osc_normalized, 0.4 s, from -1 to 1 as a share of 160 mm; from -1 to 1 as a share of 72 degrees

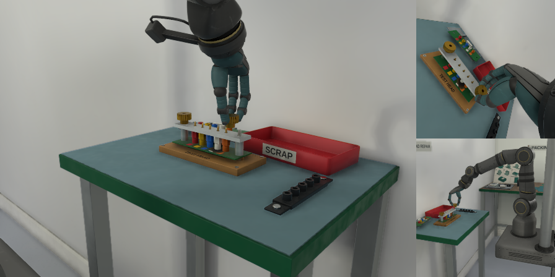R 472 23 89, 0 0 -100, 98 18 0, 19, tips 12 23 104, 21 54 105, 5 55 105. Base. Camera 39 -319 206, 72 64 -27, 67 -74 0

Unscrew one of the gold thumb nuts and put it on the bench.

[-0.208, 0.046, -0.195, -0.003, 0.005, -0.222, 0.90, 0.000, 0.000, 0.000, 0.000, 0.000, 0.000, 0.000, 0.000, 0.000, 0.000, 0.000, 0.000]
